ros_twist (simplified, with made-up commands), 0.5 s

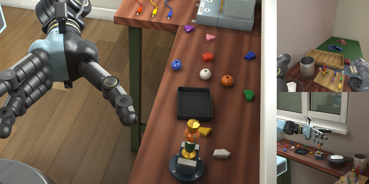R 518 -177 308, 36 -93 -10, -93 -36 2, 152, tips 0 -89 176, 30 124 158, 0 87 179, -30 124 158. Camera 695 -502 688, -16 72 -68, 98 22 0

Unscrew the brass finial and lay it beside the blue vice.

twist: {linear: {x: 0.016, y: 0.010, z: -0.017}, angular: {x: 0.28, y: -0.04, z: -0.23}}
gripper: {position: 0.117}
thumb: {thumb_x: 0.000, thumb_y: 0.026, thumb_z: -0.001}
index: {index_x: 0.000, index_y: 0.000, index_z: 0.000}
middle: {middle_x: 0.000, middle_y: -0.036, middle_z: -0.001}
ring: {ring_x: 0.000, ring_y: 0.000, ring_z: 0.000}
